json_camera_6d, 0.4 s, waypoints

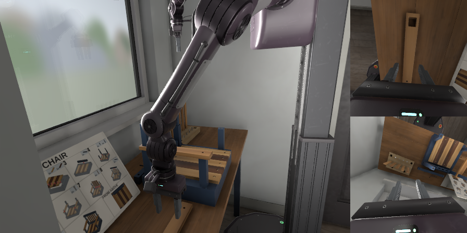R 21 -375 1152, 8 96 29, -3 29 -96, 40. L -20 285 620, 8 95 29, -90 -6 43, 54. Base. Camera 546, -7 -96 -29
{"right": {"position": [0.021, -0.375, 1.152], "rotation": [0.997, -0.063, -0.052, -0.032, 0.290, -0.957], "gripper": 0.040}, "left": {"position": [-0.020, 0.285, 0.620], "rotation": [-0.425, 0.299, -0.854, -0.902, -0.057, 0.429], "gripper": 0.054}, "base": [0.000, 0.000, 0.000]}

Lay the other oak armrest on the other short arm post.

{"right": {"position": [0.021, -0.375, 1.153], "rotation": [0.997, -0.063, -0.052, -0.032, 0.289, -0.957], "gripper": 0.040}, "left": {"position": [-0.016, 0.365, 0.644], "rotation": [-0.420, 0.287, -0.861, -0.905, -0.065, 0.420], "gripper": 0.054}, "base": [0.000, 0.000, 0.000]}
